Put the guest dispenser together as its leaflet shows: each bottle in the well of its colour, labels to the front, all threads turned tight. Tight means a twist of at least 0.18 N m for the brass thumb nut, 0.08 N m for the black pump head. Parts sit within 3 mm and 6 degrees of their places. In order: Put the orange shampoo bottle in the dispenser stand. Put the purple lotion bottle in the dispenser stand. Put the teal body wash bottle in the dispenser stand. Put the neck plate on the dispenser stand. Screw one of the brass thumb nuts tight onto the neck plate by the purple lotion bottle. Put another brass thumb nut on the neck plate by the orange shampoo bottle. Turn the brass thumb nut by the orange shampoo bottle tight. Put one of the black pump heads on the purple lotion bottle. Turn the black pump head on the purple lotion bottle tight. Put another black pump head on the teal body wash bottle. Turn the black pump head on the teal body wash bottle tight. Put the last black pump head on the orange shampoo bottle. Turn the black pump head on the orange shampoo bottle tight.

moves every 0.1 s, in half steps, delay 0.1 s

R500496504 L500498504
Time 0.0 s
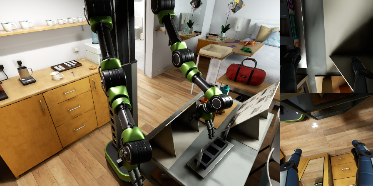C532 R485671356500600500561500421126t500425646i512574647m488574647e467588419 L584671428500600500439500579126t500575645i512426647m488426647e560586488

R500498496493500496500 L505492491495500497500
R500496482483500493500 L515482472485500494500
R485492476473502490500 L530462452472502489500
R462484478467506489500 L544442439462506487500t500499500i500501500m500501500
R430474492463512489500 L566418440451514485500t500491500i500509500m500509500
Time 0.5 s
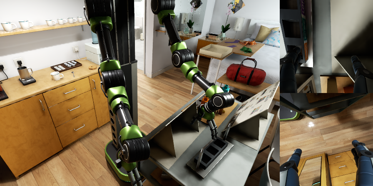C532 R483671352504599489560489421126t500425646i512574647m488574647e464593424 L588667421504599488440512579126t500575645i512426647m488426647e560588490

R400462508461518488500 L587396447444524486500t500488500i500512500m500512500
R372450532458524489500 L609384470440536481500t500489500i500511500m500511500
R354438554456530490500 L628376493435546477500t500489500i500511500m500511500
R345428578454532493500 L638382530439556470500t500489500i500511500m500511500
R348418598455534494500 L641388563445564462500t500489500i500511500m500511500
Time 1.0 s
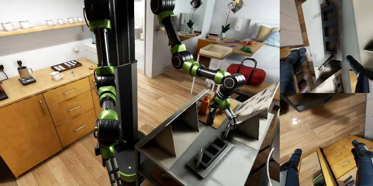C532 R459661356508592461546462420126t500425646i512574647m488574647e449608450 L609645414508585449463551578097t500558646i512444647m488444647e563594501

R359412615461532497500 L634402596457568457500t500489500i500511500m500511500
R373408627464532499500 L627416624469570452500t500489500i500511500m500511500
R391410637470530502500 L612434648483570450500t500489500i500511500m500511500
R406414643474530502500 L596450664493568449500t500489500i500511500m500511500
R430432632483524502500 L581464676506566451500t500489500i500512500m500512500
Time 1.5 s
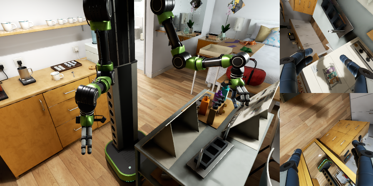C532 R436645377499580440530443423126t500425646i512574647m488574647e445613477 L632629433502571429513570571067t500543646i512458647m488458647e566600514

R452456612490518502500 L568476683515562451500t500488500i500512500m500512500
R474478579497512501500 L554486687522558455500t500499500i500501500m500501500
R487492545 L543494688529554459500t500490498i500507499m500507499
L532500691535550464500t500495500i500505500m500505500
L523504691540548467500t500490498i500508499m500508499
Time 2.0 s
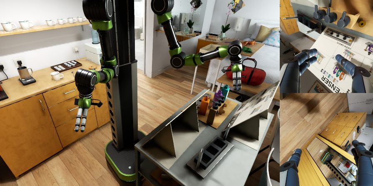C532 R428638395493577436522439424126t500425646i512574647m488574647e448611498 L645626474497580440563548561040t500528645i512471647m488471647e564606531

L513506693543546471500t500482494i500515496m500515496
L506508693545544474500t500496499i500504499m500504499
L496510695549540481500t500505502i500498501m500498501
L490510694551538484500
R497500501 L479510688553536490500
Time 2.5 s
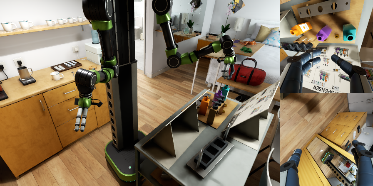C532 R428638396492577436522439424126t500425646i512574647m488574647e448611499 L647628513498595468586518548031t500525645i512476646m488476646e558609541

L470512679550534495500
L465514651546528499500i500499500m500499500
L461518615535522503500
L468518573525514504500
L478512541
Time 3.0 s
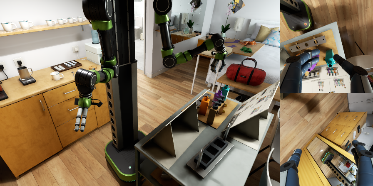C532 R428638396492577437522439424126t500425646i512574647m488574647e448611498 L641631542496600495594505535035t500527646i512474647m488474647e550611545

hold
hold
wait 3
L497498501
R494500503 L496496500
hold
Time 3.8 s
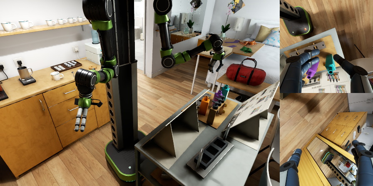C532 R428638395492577437522439424126t500425646i512574647m488574647e448611498 L640632544495600499594505534035t500527646i512474647m488474647e548611546

hold
L496498503
hold
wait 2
B500499499
B498495490
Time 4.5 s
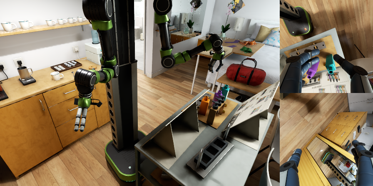C532 R427638396492577437522439424126t500425646i512574647m488574647e448611499 L640631544495600498594505534035t500527646i512474647m488474647e548611546

B494489474
L494496499 B490482458
R489502499 B487475445
B485471436
B484470432
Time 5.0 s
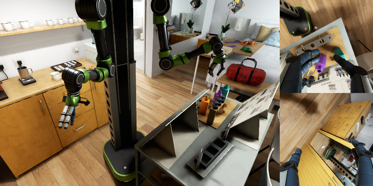C532 R400638402483577438511439421126t500425646i512574647m488574647e432611502 L631632519495600499598505520035t500527646i512474647m488474647e538612532

B485471433
B486473439
B488478449
B491484463
B496491479
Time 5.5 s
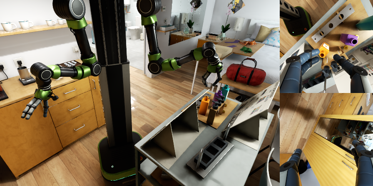C532 R357638420471577443493439421126t500425646i512574647m488574647e412611510 L608631483495600500600505498035t500527646i512474647m488474647e523611517

hold
hold
hold
hold
hold
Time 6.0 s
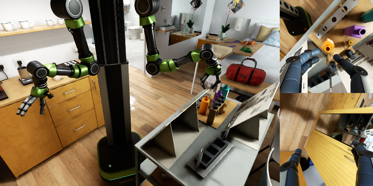C532 R354638423469577444492439421126t500425646i512574647m488574647e411611510 L607632480495600501600505496035t500527646i512474647m488474647e522611516

hold
hold
hold
hold
hold
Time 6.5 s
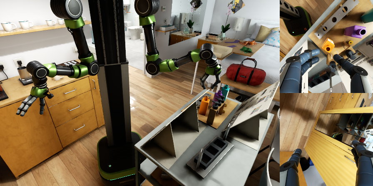C532 R353638423469577444492439421126t500425646i512574647m488574647e411611510 L606631480495600500600505496035t500527646i512474647m488474647e522611516

L502524501
L502544501
L499544502
L499528502
hold
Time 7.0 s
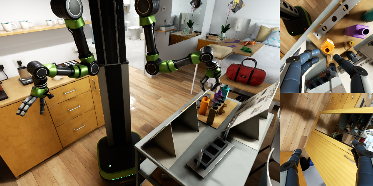C532 R354638423469577444492439421126t500425646i512574647m488574647e411611510 L606636480495600501600505496035t500527646i512474647m488474647e521612517

hold
hold
hold
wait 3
L498514499
L500532496
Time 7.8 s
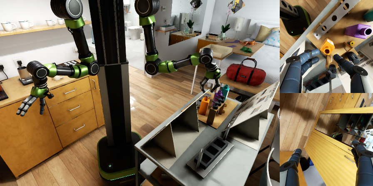C532 R354638423469577444492439421126t500425646i512574647m488574647e411611510 L606638480495600500600505496035t500527646i512474647m488474647e520612517

L501550494500498500500
L501558494t500496500i500504500m500504500
L501558498t500489500i500511500m500511500
L500552500t500493498i500505499m500505499
L499536502t500498500i500502500m500502500
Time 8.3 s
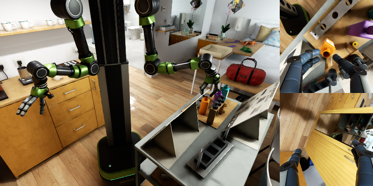C532 R354638423469577444492439421126t500425646i512574647m488574647e411611510 L607648479495600501600505497023t500521646i512480647m488480647e518612518

Lt500498500i500501500m500501500
Lt500488496i500510497m500510497
Lt500498500i500503500m500503500
Lt500499500m500501500
Lt500489496i500509497m500508498
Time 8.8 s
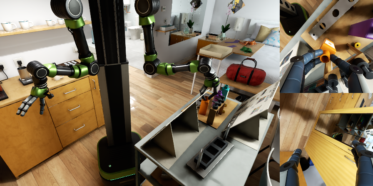C532 R354638423469577444492439421126t500425646i512574647m488574647e411611510 L607651479495600500600505497017t500517645i512483646m488483646e518612518

Lt500479490i500517493m500516494
Lt500477488i500519492m500517493
Lt500480490
Lt500482492i500518493
Lm500515494
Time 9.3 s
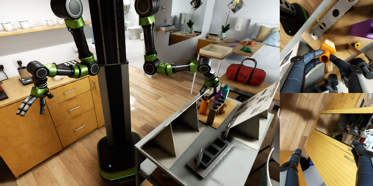C532 R354638423469577444492439421126t500425646i512574647m488574647e411611510 L607651479495600500600505497013t500514644i512483646m488485646e518612518

hold
L497492501t500483492i500517493
L497468501500494500500
L497436501500486500500
L499392502501470498500
L498356504501458498500
L499332502502448496500
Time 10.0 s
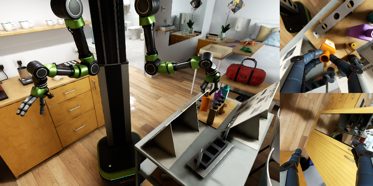C532 R354638423469577444492439421126t500425646i512574647m488574647e411611510 L607638479496600500599504510013t500514644i512483646m488485646e521612516

L499328497502446496500
L503350481501448498500
L509380457501454498500
L521422418501462498500
L529454382501468498500
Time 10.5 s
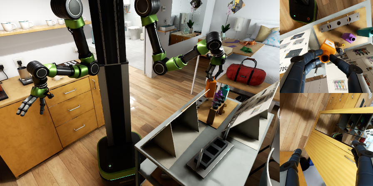C532 R354638423469577444492439421126t500425646i512574647m488574647e411611510 L609611473498600499591502542013t500514644i512483646m488485646e537606504

L523478349500472496500
L512488328498474495500t500484493m500514494
L497492317496476491500
L485494315493480492500
L475494317491482491500
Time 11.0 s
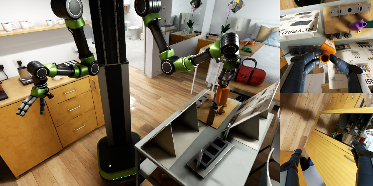C532 R354638423469577444492439421126t500425646i512574647m488574647e411611510 L612608440502600499582499557013t500514644i512483646m488485646e545596484

L468496322489482492500
L467506340488478496500
L470524364489474499500
L479558403491466504500
L485592440495458509500
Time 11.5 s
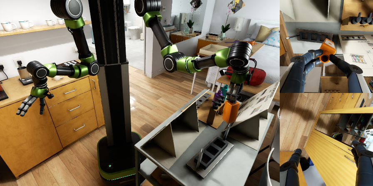C532 R354638423469577444492439421126t500425646i512574647m488574647e411611511 L607611409505600493572501570013t500514644i512483646m488485646e546584468

L489626474500448513500
L488642496503442515500
L489630508502446513500
L492604511502458510500
L494564508500474504500
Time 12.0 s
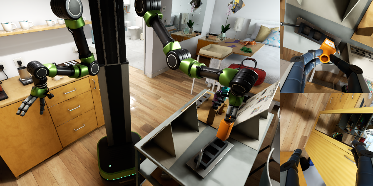C532 R354638423469577444492439421126t500425646i512574647m488574647e411611511 L605636405498600495543505590013t500514644i512483646m488485646e549579464

hold
hold
L498500504500498500500
hold
hold
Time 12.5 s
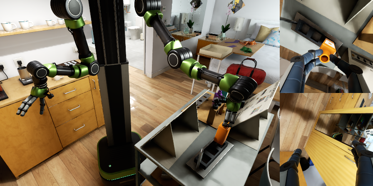C532 R354638423469577444492439421126t500425646i512574647m488574647e411611511 L604641406498600495538506592013t500514644i512483646m488485646e550577463

hold
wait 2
L500498500500504500500
L502500496497510501500
L502504496497512501500
L501508498
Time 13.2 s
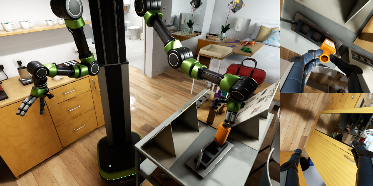C532 R354638423469577444492439421126t500425646i512574647m488574647e411611511 L605641405497600494541506591013t500514644i512483646m488485646e550577463

L500512500
L499512502
L499512502t500484494i500518492
L499512502
L499514502
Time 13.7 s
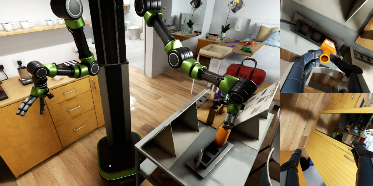C532 R354638423469577444492439421126t500425646i512574647m488574647e411611511 L605644405497600494543507590013t500515644i512484646m488485645e550577463

L497512501
L498498504i500516494m500513495
L496496503
hold
hold
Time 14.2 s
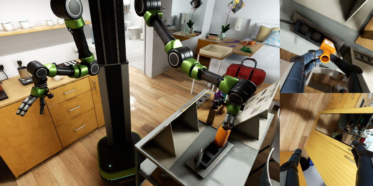C532 R354638423469577444492439421126t500425646i512574647m488574647e411611511 L605644405497600494543507590013t500515644i512484645m488486645e550577463

hold
hold
L498490504
L499484502
L499484502t500484494m500512496
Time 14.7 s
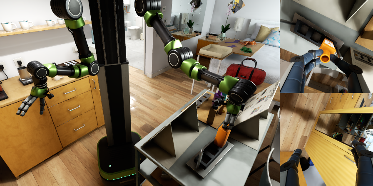C532 R354638423469577444492439421126t500425646i512574647m488574647e411611511 L605643405497600494543507590013t500515644i512484645m488486645e550577463

hold
hold
Lt500485494i500515495m500511496
Lt500486494i500514495m500510496
Lt500487495i500513495
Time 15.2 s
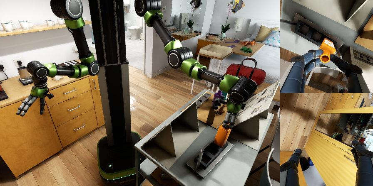C532 R354638423469577444492439421126t500425646i512574647m488574647e411611511 L605642405497600494543507590013t500515645i512484646m488486646e550577463

Lt500488495m500509497
hold
Li500512495
Lt500489495
Lm500508497
Lt500489496
